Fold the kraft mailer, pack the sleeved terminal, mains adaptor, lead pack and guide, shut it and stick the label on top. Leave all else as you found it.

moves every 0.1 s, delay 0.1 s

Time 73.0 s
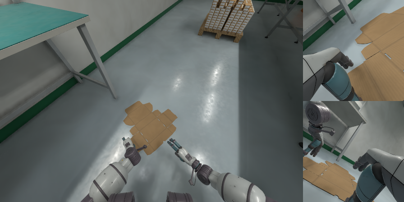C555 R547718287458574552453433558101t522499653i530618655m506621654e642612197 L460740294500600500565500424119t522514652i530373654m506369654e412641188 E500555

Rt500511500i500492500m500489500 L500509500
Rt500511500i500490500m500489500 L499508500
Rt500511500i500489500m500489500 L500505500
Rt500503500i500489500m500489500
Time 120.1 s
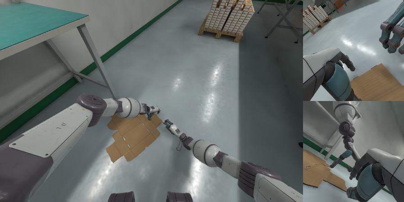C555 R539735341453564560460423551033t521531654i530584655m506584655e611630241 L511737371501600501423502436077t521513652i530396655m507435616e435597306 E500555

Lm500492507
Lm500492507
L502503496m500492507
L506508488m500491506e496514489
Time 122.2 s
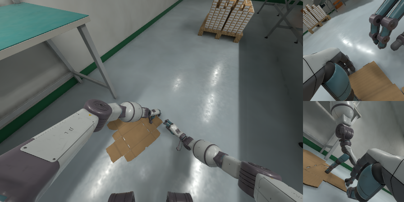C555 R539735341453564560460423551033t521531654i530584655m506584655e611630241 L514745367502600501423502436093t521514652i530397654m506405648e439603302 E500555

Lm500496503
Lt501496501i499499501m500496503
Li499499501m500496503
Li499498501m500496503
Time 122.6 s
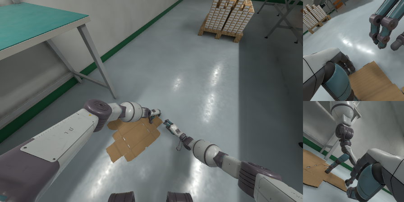C555 R539735341453564560460423551033t521531654i530584655m506584655e611630241 L514745367502600501423502436095t522514651i530397655m506400652e440603302 E500555

Lt502497501i500497500
Lt503497501i500512500m500509501
hold
L499507499m499511500
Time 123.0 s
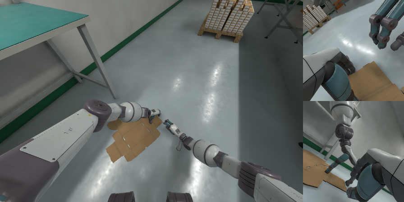C555 R539735341453564560460423551033t521531654i530584655m506584655e611630241 L514745367502600501423503436096t522515651i530399655m506399655e439603302 E500555

Lt502497501m499511499
Lm499511498
Lt501496501i500509499m500512498
Lt500496501i500508499m501512498
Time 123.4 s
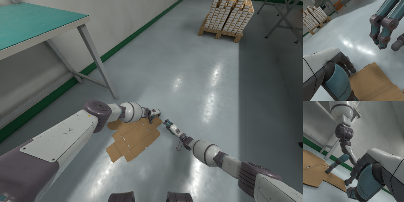C555 R539735341453564560460423551033t521531654i530584655m506584655e611630241 L514745367503600502423503436091t523517651i530404656m505407655e439604302 E500555

Lt500496501i501508499
Li500506500m502512497
Lt499496502i500506500m502513497
hold
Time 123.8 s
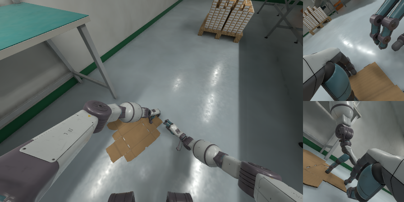C555 R539735341453564560460423551033t521531654i530584655m506584655e611630241 L514745367502600502423504436086t523517650i530412655m506408655e439604301 E500555

Lt497494502i500506500m499502499
Lt496491502i500506499m497500499
Lt495490502m496498499
L498508496500500500500t495491502m497498500
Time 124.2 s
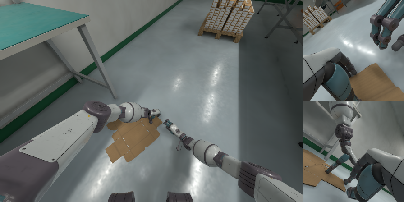C555 R539735341453564560460423551033t521531654i530584655m506584655e611630241 L514745367503600502423504436084t521516651i530412656m505410654e439604301 E500555

L498508496501501499500t495496501m499498501
L497508497502501498500t497496501i500507499m502499501
L497508498503501497500t501496501i500505499m503501501
L496508498504501497500t504497501m502502500
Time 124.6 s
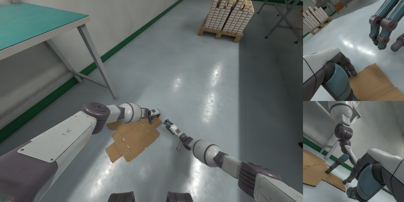C555 R539735341453564560460423551033t521531654i530584655m506584655e611630241 L514744367504600503423505436081t518514651i530417655m504408655e438605301 E500555

hold
hold
Lt504497501m500501499
L498510498502500496500
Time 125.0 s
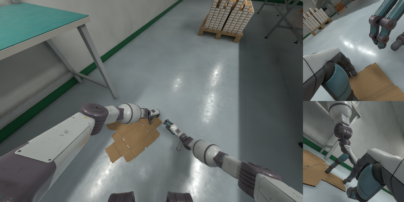C555 R539735341453564560460423551033t521531654i530584655m506584655e611630241 L514744367504600504423505436081t520514651i530416655m506409655e436606300 E500555

hold
hold
hold
hold
hold
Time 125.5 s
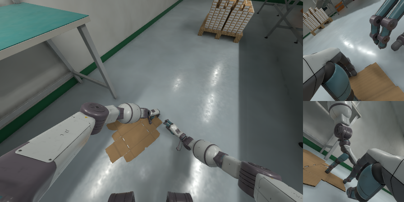C555 R539735341453564560460423551033t521531654i530584655m506584655e611630241 L513744367504600503423505436081t521514651i530416655m506409654e436605300 E500555

hold
hold
hold
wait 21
Lt501496502i500507501m500507502
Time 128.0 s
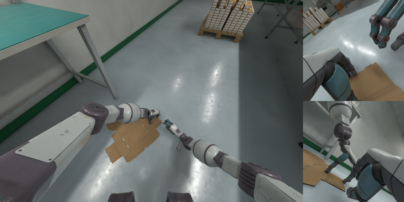C555 R539735341453564560460423551033t521531654i530584655m506584655e611630241 L513744367504600503423505436081t521515651i530417655m506409654e436605300 E500555

Li500507500
hold
hold
hold
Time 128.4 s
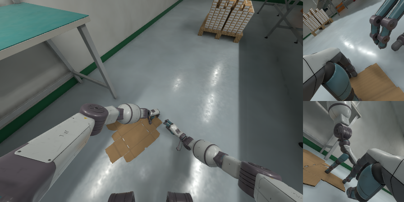C555 R539735341453564560460423551033t521531654i530584655m506584655e611630241 L514744367505600504423506436079t521516651i530419656m506412657e436606299 E500555

hold
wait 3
R498503502 L499509497503500496500
R495505505 L498509496504500495500
R493505507501500500500 L497508496505501494500t501497501
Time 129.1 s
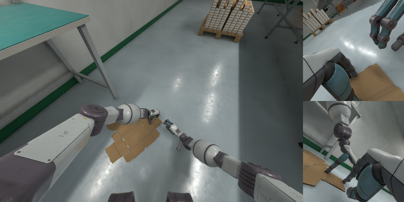C555 R538735342453564560460423551033t521531654i530584655m506584655e610630241 L514744367505600505423507436079t521516651i530420656m505413657e435607298 E500555

R493505506501500501500 L497507497506501492500t503495502
R495506506 L497507496507500491500t503493502
R494506507 L496506496508500490500t504490503i500504499
R493505507501500500500 L495506496508500490500t505487504i500504500
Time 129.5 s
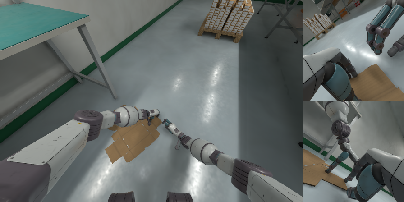C555 R536737344452563561461422550033t521531654i530584655m506584655e605632244 L514743367511599509424514437079t520517651i530420655m506414657e429611293 E500555

R494505507 L495506497509500489500t506489503i500502500
R494506506 L496507497509500489500
R494506506500500501500 L498507497509500489500t500499500
R494506506 L499508498509500489500t499499500
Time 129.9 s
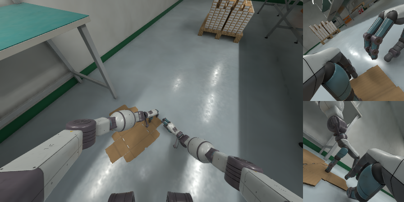C555 R533738347452562562461422549033t521531654i530584655m506584655e600634247 L512741366518597515425524438073t522513652i530425655m506416656e423617286 E500555

R494505506 L499509498509500490500t498496501
R497504504 L498510498507500492500t499496501
Lt499496501
Lt500496501
